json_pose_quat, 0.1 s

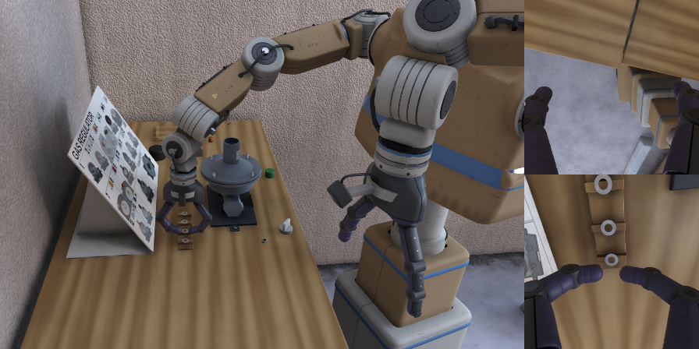R 510 -222 36, 0 1 -100, -92 38 0, 16, tips 0 -17 130, 0 16 131. L 398 295 321, 0 0 -100, 0 -100 0, 126, tips 0 75 146, 0 -74 147. Base. Camera 744 649 714, -38 -78 -49, -91 41 5
{"right": {"position": [0.510, -0.222, 0.036], "rotation": [0.004, -0.556, 0.831, 0.002], "gripper": 0.016, "thumb": [0.000, -0.017, 0.130], "index": [0.000, 0.016, 0.131]}, "left": {"position": [0.398, 0.295, 0.321], "rotation": [0.000, -1.000, 0.000, 0.001], "gripper": 0.126, "thumb": [0.000, 0.075, 0.146], "index": [0.000, -0.074, 0.147]}, "base": [0.000, 0.000, 0.000]}

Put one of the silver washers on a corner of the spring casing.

{"right": {"position": [0.511, -0.222, 0.036], "gripper": 0.018, "index": [0.000, 0.017, 0.131]}, "left": {"position": [0.398, 0.294, 0.321]}}
